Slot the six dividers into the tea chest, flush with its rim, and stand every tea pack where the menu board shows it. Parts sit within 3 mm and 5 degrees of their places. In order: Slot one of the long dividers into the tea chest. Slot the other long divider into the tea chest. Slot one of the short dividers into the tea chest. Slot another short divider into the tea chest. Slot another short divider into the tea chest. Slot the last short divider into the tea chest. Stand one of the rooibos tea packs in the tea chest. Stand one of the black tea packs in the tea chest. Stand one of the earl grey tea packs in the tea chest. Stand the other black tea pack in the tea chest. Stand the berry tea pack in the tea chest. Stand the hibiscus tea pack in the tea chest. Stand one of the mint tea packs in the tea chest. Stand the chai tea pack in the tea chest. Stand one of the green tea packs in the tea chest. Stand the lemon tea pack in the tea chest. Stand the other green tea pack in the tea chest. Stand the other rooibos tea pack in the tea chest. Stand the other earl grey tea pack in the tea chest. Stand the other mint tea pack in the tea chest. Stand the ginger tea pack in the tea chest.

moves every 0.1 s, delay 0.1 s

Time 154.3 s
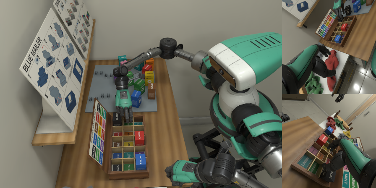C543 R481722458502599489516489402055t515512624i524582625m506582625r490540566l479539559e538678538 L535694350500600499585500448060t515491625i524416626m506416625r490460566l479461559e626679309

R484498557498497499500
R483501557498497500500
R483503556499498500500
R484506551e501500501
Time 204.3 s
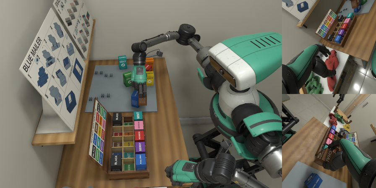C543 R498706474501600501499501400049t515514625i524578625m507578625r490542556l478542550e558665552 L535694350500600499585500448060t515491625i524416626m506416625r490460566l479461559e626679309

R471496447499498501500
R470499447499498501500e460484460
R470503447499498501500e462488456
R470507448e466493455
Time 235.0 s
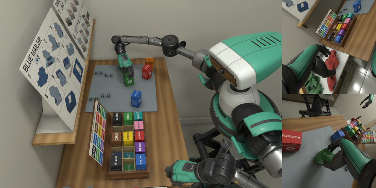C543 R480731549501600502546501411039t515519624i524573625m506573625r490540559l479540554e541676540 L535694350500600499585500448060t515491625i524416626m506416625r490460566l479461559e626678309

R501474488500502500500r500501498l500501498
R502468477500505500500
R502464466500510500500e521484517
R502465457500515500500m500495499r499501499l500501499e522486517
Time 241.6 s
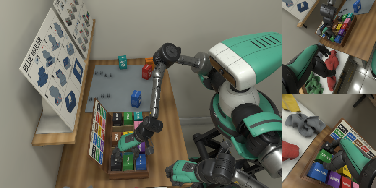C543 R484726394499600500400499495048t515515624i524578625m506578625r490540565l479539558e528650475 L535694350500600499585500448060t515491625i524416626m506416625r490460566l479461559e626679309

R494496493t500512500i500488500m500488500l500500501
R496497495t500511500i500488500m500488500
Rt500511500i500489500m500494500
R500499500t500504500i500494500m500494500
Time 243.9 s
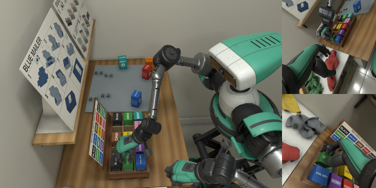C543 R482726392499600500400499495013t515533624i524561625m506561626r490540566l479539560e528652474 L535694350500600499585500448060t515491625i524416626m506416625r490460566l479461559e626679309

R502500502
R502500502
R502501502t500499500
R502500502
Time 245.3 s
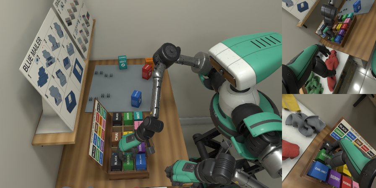C543 R485726395499600500400499495013t515533624i524561625m506561625r490540566l479539560e527651476 L535694350500600499585500448060t515491625i524416626m506416625r490460566l479461559e626679309

R503501502
R503501503
hold
hold
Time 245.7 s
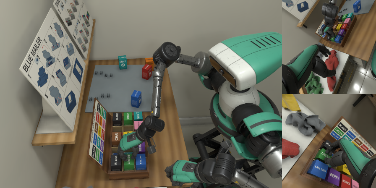C543 R486726396499600500400499495013t515533625i524561625m506561625r490540566l479539560e528650477 L535694350500600499585500448060t515491625i524416626m506416625r490460566l479461559e626679309

hold
R500493500t499499500
R500487502
R500483511t500500499
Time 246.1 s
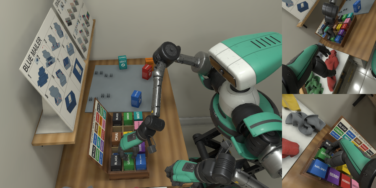C543 R486725396499600500400499495014t514532625i524561625m506561626r490540566l479539560e528649478 L535694350500600499585500448060t515491625i524416626m506416625r490460566l479461559e626679309

R500484522501501500500t501499500i500502500m500502500
R500484537500503501500t501493500i500508500m500507500e505484533
R500485549500504501500t500488500i500513500m500513500
R500488557500504501500t500484500i500516500m500516500
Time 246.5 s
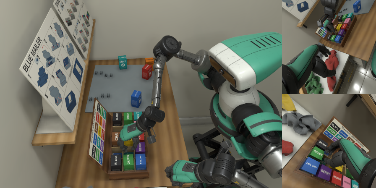C543 R486718408498600500400498498022t515528625i524566625m506565626r490540566l479539560e530644491 L535694350500600500585500448060t515491625i524416626m506416625r490460566l479461559e626679309

R499490560500505501500t500486500i500514500m500514500e511492551
R498494561501506501500e515493550
R497497561501507501500e516499549
R497502561501507501500e518503548
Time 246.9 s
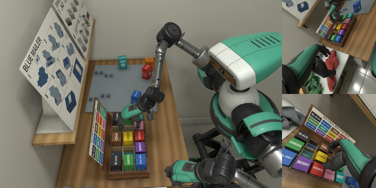C543 R485715433496600500400496505053t515513625i524582625m506581626r490540566l479539560e535641514 L535694350500600500585500448060t515491625i524416626m506416625r490460566l479461559e626679309

R496506561501507501500
R498509561501508502500e518520548
R499509561501508502500e519533551
R502507561501508502500e525536550
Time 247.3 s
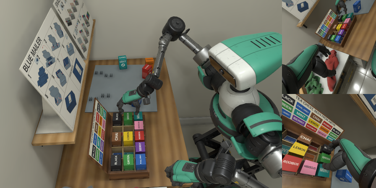C543 R484717459493600501402493516055t515512625i524582625m506582626r490540566l479539560e544650535 L535694350500600500585500448060t515491625i524416626m506416625r490460566l479461559e626679309

R504505561501508502500e531539547
R507503561501508502500
R508501561501508501500e543538538
R510499560501508501500
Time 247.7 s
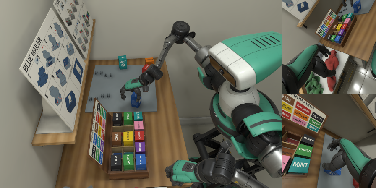C543 R486719486491600503404490527055t515512625i524582625m506582626r490540566l479539560e560666554 L535694350500600500585500448060t515491625i524416626m506416625r490460566l479461559e626679309

R511498560502508502500
R511497560502508502500
R512497560501507502500
R514498559501507501500
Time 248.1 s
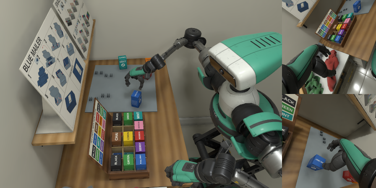C543 R491718511489599505408488538055t515512625i524582625m506582626r490540566l479539560e582683562 L535694350500600500585500448060t515491625i524416626m506416625r490460566l479461559e626679309

R515498559501507501500e545533500
R515499559501506501500e544533496
R516501558501506501500e541529493
R518503558501505501500e539524490
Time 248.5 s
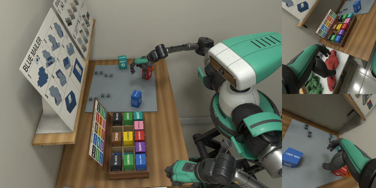C543 R498718537488599507412486546055t515512625i524582625m506582626r490540566l479539560e601696561 L535694350500600500585500448060t515491625i524416626m506416625r490460566l479461559e626679309

R519506557501504501500e536521488
R520509552e532517487
R519511544e527514488
R514512531
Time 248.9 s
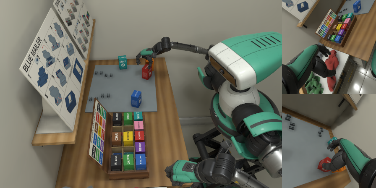C543 R506721560487599508415485550055t515512625i524582625m506582626r490540566l479539560e615704555 L535694350500600499585500448060t515491625i524416626m506416625r490460566l479461559e626679309

R508512518
R503507508
hold
hold
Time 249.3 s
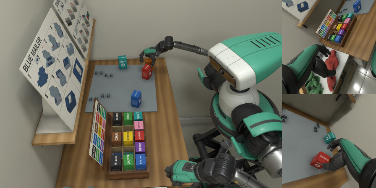C543 R509725567487599508415485550055t515512625i524582625m506582626r490540566l479539560e618705554 L535694350500600499585500448060t515491625i524416626m506416625r490460566l479461559e626679309

hold
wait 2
R500499499
hold
hold
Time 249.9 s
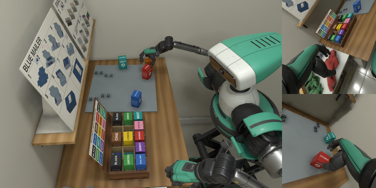C543 R509725567487599508415485550055t515512625i524582625m506582626r490540566l479539560e618705554 L535694350500600499585500448060t515491625i524416626m506416625r490460566l479461559e626679309

hold
R500507500
R500513501
R500517501
R500517500t500503500i500497500m500497500e504506496
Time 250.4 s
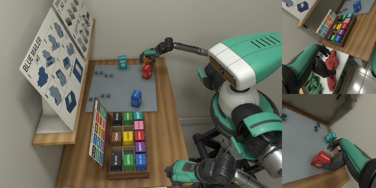C543 R509728567487599508415485550055t515512625i524582625m506582626r490540566l479539560e619705553 L535694350500600499585500448060t515491625i524416626m506416625r490460566l479461559e626679309

R500513500t500504499i500498500m500498499e503505497
R500508500t500508499i500496500m500496499r500500498l500501498
Rt500501500i500499500m500499500r500500499l501500500
Ri500499500r500500501l500500501
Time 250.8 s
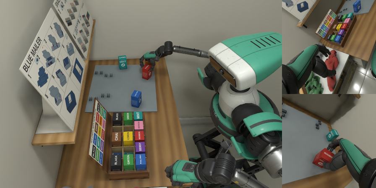C543 R509734567487599508415485550046t515518624i524579625m506579625r490540565l479539559e620707553 L535694350500600499585500448060t515491625i524416626m506416625r490460566l479461559e626679309

Rt500501500i500497500m500498500r500500501l500500501
Rt500504500i500495500m500495500
Ri500495500m500495500
Rt500501500i500498500m500495500
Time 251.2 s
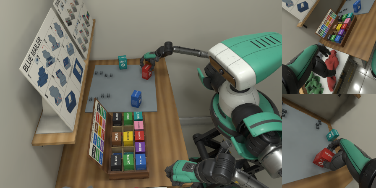C543 R509733567487599508415485550042t515518624i524575626m506575625r490540566l479539560e620707553 L535694350500600499585500448060t515491625i524416626m506416625r490460566l479461559e626679309

Rt500503500m500499500
Rt500508499i500497499m500498499r500500498l500500498
Rt501511498i500495499m500497499r500500497l501500497
Rr500500497
Rt501510499i499494500m500495499r500500497l501501497
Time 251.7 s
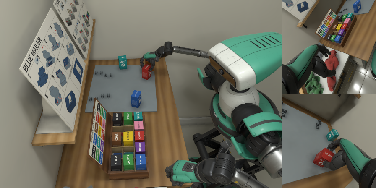C543 R509733567487599508415485550040t515520624i524575625m506575625r490540564l479539557e620707553 L535694350500600499585500448060t515491625i524416626m506416625r490460566l479461559e626679309

Rr500500497
Ri499494499r500500497l500500498
R500499500t501510498r500500497l500500498
R500493499
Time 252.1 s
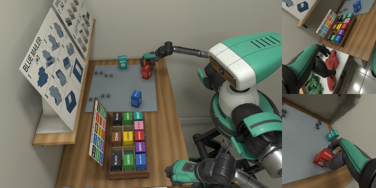C543 R509733567487599508415485550040t515519625i523574625m506574625r490540560l479540554e620707553 L535694350500600499585500448060t515491625i524416626m506416625r490460566l479461559e626679309

R499484497i500495499r500501497l500501498
R496477487
R493472476e484494508
R488470464r499501499l500501499e476492511
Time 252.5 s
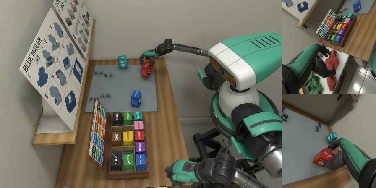C543 R507724562487599508415485550040t515520624i524574625m506574625r490541557l478541552e616705555 L535694350500600499585500448060t515491625i524416626m506416625r490460566l479461559e626679309

R485470456e468488513
R483474450500498500500
R482478448500496500500r500501499l500500499
R482482446500494500500
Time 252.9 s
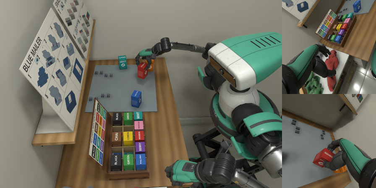C543 R500713541486599508414484548040t515520624i524574625m506574625r490542557l478542551e602697561 L535694350500600499585500448060t515491625i524416626m506416625r490460566l479461559e626679309

R481485446500492500500
R481488445499491500500
R481490444499490500500
R481491444500490501500
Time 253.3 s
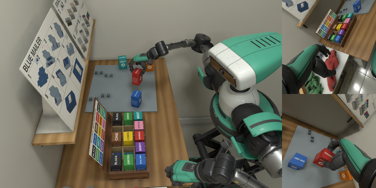C543 R492708518486599507408484537040t515520624i524574625m506574625r490543556l478542551e583683562 L535694350500600499585500448060t515491625i524416626m506416625r490460566l479461559e626679309

R481492444500490501500
R482493444500489500500e458465484
R483494444500489500500e459466481
R483493444499489501500e462467477
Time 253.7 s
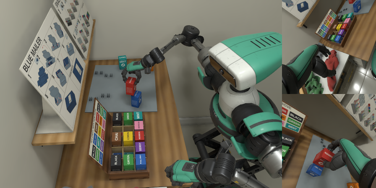C543 R484705494484599505404484522039t515520624i524574625m506574625r490543556l478542551e565668556 L535694350500600499585500448060t515491625i524416626m506416625r490460566l479461559e626679309

R483495443499489501500
R483496443500490501500
R483498443500490501500
R484500443499491501500e467483463
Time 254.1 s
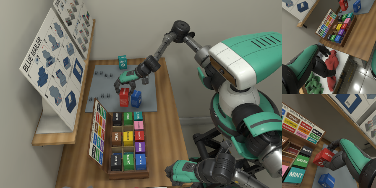C543 R476704469483599503402483507039t515520624i524574625m506574625r490543556l478542551e548657543 L535694350500600499585500448060t515491625i524416626m506416625r490460566l479461559e626678309

R485502444499492500500e470484461
R486505449499493501500e474490463
R489507456499494501500e478496466
R493511470
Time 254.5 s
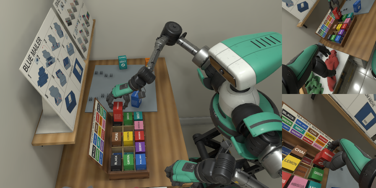C543 R470706447483599501402483497039t515520624i524574625m506574625r490543556l478542551e536652526 L535694350500600499585500448060t515491625i524416626m506416625r490460566l479461559e626679309

R495510483499498501500
R497506493
hold
hold
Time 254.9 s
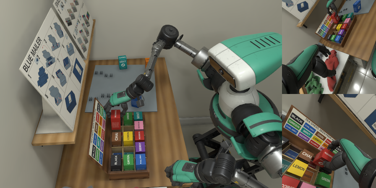C543 R469709442482598500402482495039t515520624i524574625m506574625r490543556l478542551e533653522 L535694350500600499585500448060t515491625i524416626m506416625r490460566l479461559e626679309

hold
hold
hold
R501500501
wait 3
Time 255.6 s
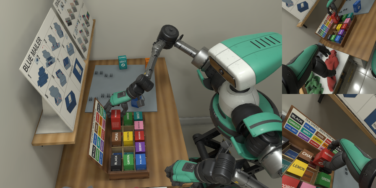C543 R469709442482598500402482495039t515520624i524574625m506574625r490543556l478542551e534653523 L535694350500600499585500448060t515491625i524416626m506416625r490460566l479461559e626679309

R499504500501500498500
R499510499501500496500
R500516499
R500519500
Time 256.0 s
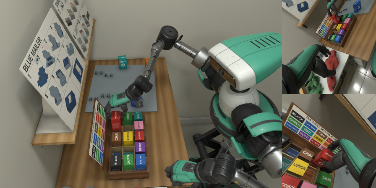C543 R469713442486599500401486495039t515520624i524574625m506574625r490543556l478542551e532655522 L535694350500600499585500448060t515491625i524416626m506416625r490460566l479461559e626679309

R500517501
R501512501
R501509500e499500498
R500508500
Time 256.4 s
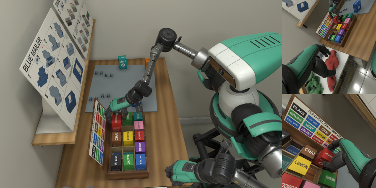C543 R469719442486599501401486495039t515520624i524574625m506574625r490543556l478542551e531657522 L535694350500600499585500448060t515491625i524416626m506416625r490460566l479461559e626679309

R500508500
R500512500
R500517500
R500521501
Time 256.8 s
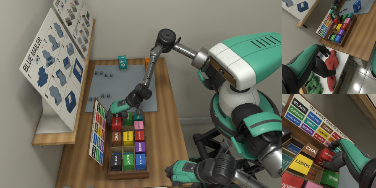C543 R469725442486599500401486495039t515520624i524574625m506574625r490543556l478542551e530659521 L535694350500600499585500448060t515491625i524416626m506416625r490460566l479461559e626679309

R501520501
R501516500t501508499i499496500m500497499
Rt500503500i500499500m500499500
R500502500t500499500i500501500m500501500
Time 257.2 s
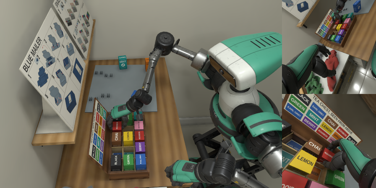C543 R469731442486599501401486495040t515519624i524575626m506575625r490543556l478542551e529662521 L535694350500600499585500448060t515491625i524416626m506416625r490460566l479461559e626679309

Rt500499500i500501500m500501500
Rt500498500i500502500m500502500
Rt500498500i500502500m500502500
Rt500497500i500503500m500503500
Rr500499502l500499502
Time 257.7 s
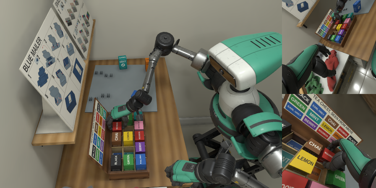C543 R469731442486599500401486495047t515516624i524578626m507578625r490543556l478542551e529662521 L535694350500600499585500448060t515491625i524416626m506416625r490460566l479461559e626679309

Rr500499504l500499503
Rr500497505l501497504
Rr500499506l501499505
hold
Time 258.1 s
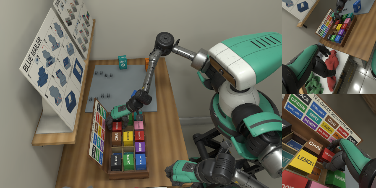C543 R469731442486599500401486495049t515515624i524579626m507579625r490540562l478539555e529662521 L535694350500600499585500448060t515491625i524416626m506416625r490460566l479461559e626679309

Rr500501503l501500503
Rr500500502l500500502
Rr500500502l500500502
R500498500
R500491500500499500500e502494501
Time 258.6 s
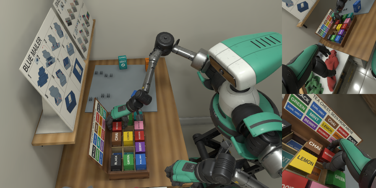C543 R469731442486599500401486495049t515515624i524579626m507579625r490541566l478539559e529662521 L535694350500600499585500448060t515491625i524416626m506416625r490460566l479461559e626679309

R500483501501497500500e504489504
R500474505502489500500e511490515
R501467510502481500500t500497500i500503500m500502500e517491525
R502465516502475500500m500503500e523493533
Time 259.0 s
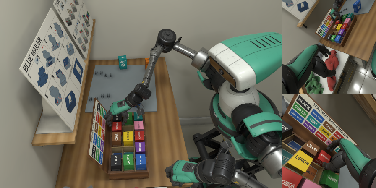C543 R469721444486599501403486479050t515514624i524580626m507580625r490541566l478539559e534658526 L535694350500600500585500448060t515491625i524416626m506416625r490460566l479461559e626679309

R505465520503472501500e526495534
R509470522503470501500
R512473522502469502500
R515479523502469502500
